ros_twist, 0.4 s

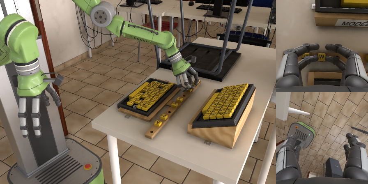R 479 -196 210, 1 2 -100, 57 -82 -1, 126, tips 18 -74 147, 18 74 147, -18 74 147, -18 -74 147. L 591 482 35, 56 8 -82, 14 -99 0, 13, tips 18 15 131, 18 -14 131, -18 -17 132, -18 16 131. Base. Camera 1111 -470 653, -58 64 -51, 75 66 -4

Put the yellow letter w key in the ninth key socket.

right_twist: {linear: {x: 0.000, y: 0.000, z: 0.000}, angular: {x: 0.00, y: 0.00, z: 0.00}}
right_gripper: {position: 0.126}
right_thumb: {thumb_x: 0.000, thumb_y: 0.000, thumb_z: 0.000}
right_index: {index_x: 0.000, index_y: 0.000, index_z: 0.000}
right_middle: {middle_x: 0.000, middle_y: 0.000, middle_z: 0.000}
right_ring: {ring_x: 0.000, ring_y: 0.000, ring_z: 0.000}
left_twist: {linear: {x: 0.000, y: 0.000, z: 0.001}, angular: {x: 0.00, y: 0.00, z: 0.00}}
left_gripper: {position: 0.003}
left_thumb: {thumb_x: 0.000, thumb_y: -0.005, thumb_z: -0.008}
left_index: {index_x: 0.000, index_y: 0.016, index_z: -0.010}
left_middle: {middle_x: 0.000, middle_y: 0.014, middle_z: -0.009}
left_ring: {ring_x: 0.000, ring_y: -0.013, ring_z: -0.008}
cmd_vel: {linear: {x: 0.000, y: 0.000}, angular: {z: 0.000}}
